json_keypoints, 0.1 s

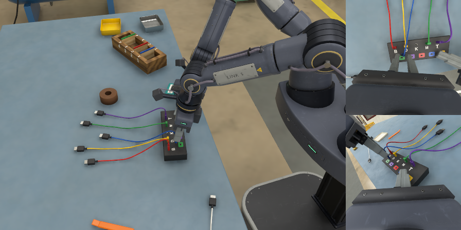R 530 -193 893, 63 65 -42, 57 -76 -33, 0. L 570 -79 919, 18 -10 -98, -44 -90 1, 21. Camera 810 616 1686, -23 -70 -68, -95 32 -1
{"right": {"points": [454.0, -271.8, 942.8, 524.2, -185.7, 896.3, 535.5, -200.8, 889.7]}, "left": {"points": [548.3, -67.3, 1036.6, 561.5, -97.8, 919.5, 579.4, -61.0, 919.1]}}

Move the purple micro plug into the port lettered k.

{"right": {"points": [455.2, -271.0, 931.7, 523.9, -186.3, 880.5, 534.9, -201.7, 873.8]}, "left": {"points": [541.8, -77.1, 1063.0, 556.5, -107.3, 946.0, 573.8, -70.1, 945.8]}}
